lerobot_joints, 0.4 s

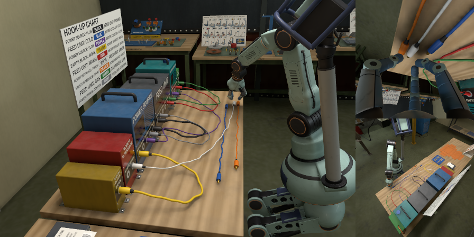R joints 45 -2 121 -7 29 -34, 294 -348 56, 13 -41 -90, 99 -3 15, 21, tips 0 -36 146, 8 5 146, -8 5 146. Torso joints 82. Base. Camera 279 1212 719, 19 -87 -46, -98 -19 -5
{"j1.pos": 45.3, "j2.pos": -2.2, "j3.pos": 121.4, "j4.pos": -6.6, "j5.pos": 29.4, "j6.pos": -34.2, "grip.pos": 15, "thumb_x.pos": 0.0, "thumb_y.pos": -36.1, "thumb_z.pos": 146.1, "index_x.pos": 8.4, "index_y.pos": 4.9, "index_z.pos": 146.4, "middle_x.pos": -8.5, "middle_y.pos": 5.2, "middle_z.pos": 146.5, "t1.pos": 81.8, "forward.pos": 0.0, "left.pos": 0.0, "turn_left.pos": 0.0}

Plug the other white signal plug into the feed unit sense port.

{"j1.pos": 47.8, "j2.pos": -0.8, "j3.pos": 121.9, "j4.pos": 9.0, "j5.pos": 27.8, "j6.pos": -46.5, "grip.pos": 15, "thumb_x.pos": 0.0, "thumb_y.pos": -36.0, "thumb_z.pos": 146.2, "index_x.pos": 9.0, "index_y.pos": 4.6, "index_z.pos": 146.5, "middle_x.pos": -8.5, "middle_y.pos": 5.3, "middle_z.pos": 146.4, "t1.pos": 81.8, "forward.pos": 0.1, "left.pos": 0.0, "turn_left.pos": 0.0}
